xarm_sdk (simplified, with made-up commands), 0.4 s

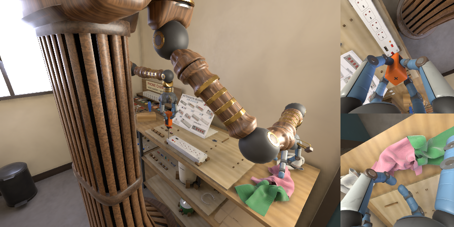R 501 -649 130, 0 0 -100, -15 99 0, 13, tips 0 -16 163, 146 0 158, 0 16 163, -146 0 158. L 406 37 238, 0 -1 -100, -100 -6 0, 35, tips 0 25 179, 29 2 178, 4 -29 179, -26 -3 177. Camera -393 -626 677, 72 58 -37, 63 -78 0
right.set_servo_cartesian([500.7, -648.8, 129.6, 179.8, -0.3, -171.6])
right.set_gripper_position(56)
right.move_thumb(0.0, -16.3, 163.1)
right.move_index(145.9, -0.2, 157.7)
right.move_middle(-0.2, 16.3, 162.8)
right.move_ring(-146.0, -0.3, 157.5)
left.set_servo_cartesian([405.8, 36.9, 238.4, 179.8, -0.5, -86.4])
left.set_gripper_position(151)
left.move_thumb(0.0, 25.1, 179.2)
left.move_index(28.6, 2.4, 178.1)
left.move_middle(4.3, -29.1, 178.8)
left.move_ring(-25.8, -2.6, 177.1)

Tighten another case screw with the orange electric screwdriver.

right.set_servo_cartesian([500.5, -648.9, 129.2, 179.8, -0.3, -171.5])
right.move_thumb(0.0, -15.8, 163.1)
right.move_index(146.0, -0.2, 157.9)
right.move_ring(-145.9, -0.3, 157.6)
left.set_servo_cartesian([405.3, 36.3, 241.7, 180.0, 0.0, -76.4])
left.set_gripper_position(82)
left.move_thumb(-1.0, -2.8, 163.0)
left.move_index(-12.7, 5.4, 149.3)
left.move_middle(5.3, 11.5, 152.6)
left.move_ring(11.9, -5.6, 150.0)
